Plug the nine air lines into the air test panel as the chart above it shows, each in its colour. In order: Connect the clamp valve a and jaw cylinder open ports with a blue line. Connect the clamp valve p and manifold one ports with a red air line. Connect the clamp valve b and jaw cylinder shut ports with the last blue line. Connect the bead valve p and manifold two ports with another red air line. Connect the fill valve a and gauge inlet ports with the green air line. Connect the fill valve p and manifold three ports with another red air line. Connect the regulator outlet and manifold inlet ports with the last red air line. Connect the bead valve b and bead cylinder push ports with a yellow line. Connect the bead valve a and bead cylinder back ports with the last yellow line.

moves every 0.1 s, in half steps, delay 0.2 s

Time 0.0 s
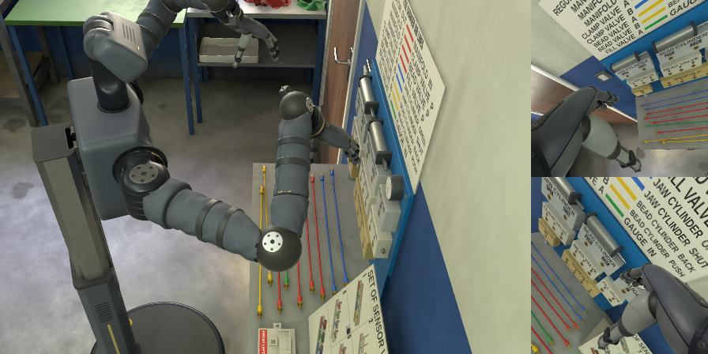C543 R542720499500600500593500536096t515488623i521606624m504606625r487607622l472604602e509706417 L495696577500600500407500464096t515512623i521394624m504394625r487393622l472396602e431677631

hold
Lm500502500
Li498500500m500519499r500511501l500502501
Li496500500m500544485r500542494l502524507
Li495500500m501556462r502564467l506554496
Li496500500m502543456r503553448l507562468
Lm502519467r502525453l504540454
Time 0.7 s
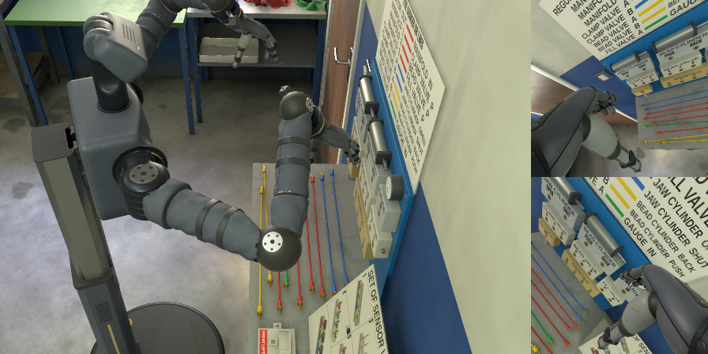C543 R542720499500600500593500536096t515488623i521606624m504606625r487607622l472604602e509706417 L495696577500600500407500464081t515512623i518394624m504437611r488435615l474421609e431677631

Lr501504475
Lm501501493l501500485
L500500500m500500496r500500498l501500497
Rm500498500 Lr500500498l501500496
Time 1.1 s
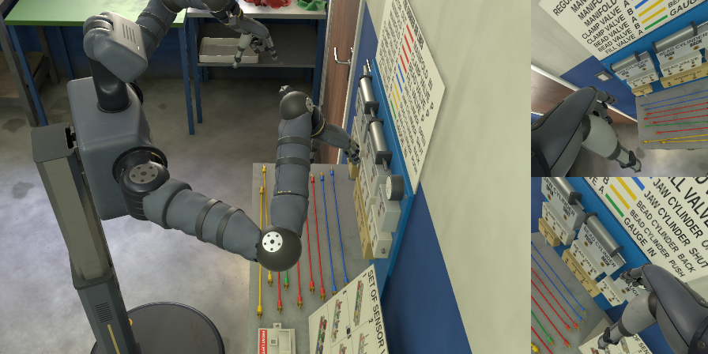C543 R542720499500600500593500536096t515488623i521606624m504606625r487607622l472604602e509706417 L495696577500600500407500464072t515512623i515395624m506456578r490460568l478461563e430677631

Ri498500500m500481499r500489501l500498501 Ll500499497
Ri496500500m500456485r500458494l502476507 Ll500500498
Ri495500500m502444462r502436467l506446496 Ll500500499
Ri496500500m502457456r503447447l507438468
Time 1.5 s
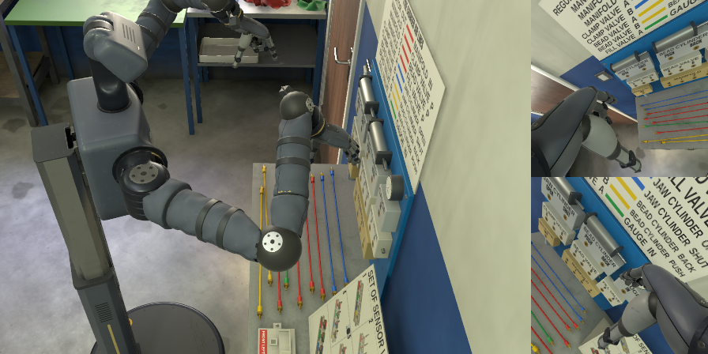C543 R542720499500600500593500536093t515488623i519606624m504586623r487592623l472599605e509706417 L495696577500600500407500464072t515512623i515395624m506456575r490460566l479461560e431677631

Rm502481467r502475452l504460454
Rm501495486
Rm500498493l501500485
Rm500500495r500500498l501500497
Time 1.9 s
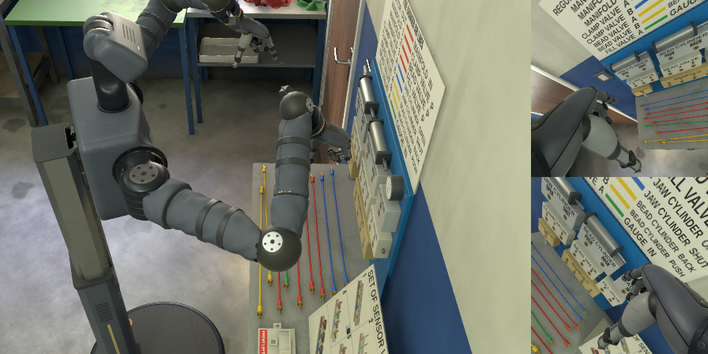C543 R542720499500600500593500536072t515488623i515605624m506544579r490540569l478539566e509706417 L495696577500600500407500464072t515512623i515395624m506456575r490460566l478461560e431677631

Rl501500498
R498502504502500501500
R499504508504498502500l500500498
R496508514506496501500l500500498
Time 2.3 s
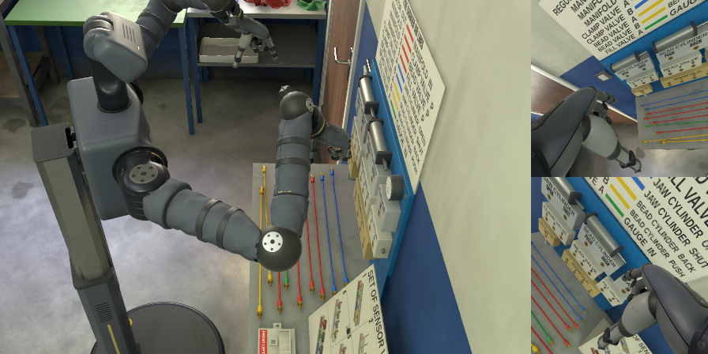C543 R542720499500600500593500536072t515488623i515605624m506544574r490540567l479539562e509706417 L495696577500600500407500464072t515512623i515395624m506456575r490460566l478461560e431677631

R497512518510496502500e497502497
R496516524514496504500e496502494
R494518530515494505500e498508495
R490522533517494505500e496512494
